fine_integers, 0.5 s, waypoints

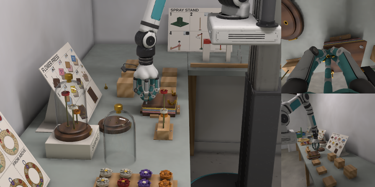R 433 273 83, 0 0 -100, -91 -42 0, 12, tips 0 -12 144, 11 -5 145, 9 11 146, -9 13 147, -12 -6 145. Base. Camera 293 1940 730, 9 -93 -35, -100 -9 -1
43253,27347,8260,26455,-16926,-23,1208,0,-1163,14424,1083,-479,14539,905,1149,14626,-943,1276,14658,-1183,-599,14523,0,0,0

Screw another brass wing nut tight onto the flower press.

43253,27347,7060,26470,-16929,-7,0,0,-378,13965,-317,-24,13638,-390,-253,13524,344,-429,13360,17,601,13623,-9,15,-1
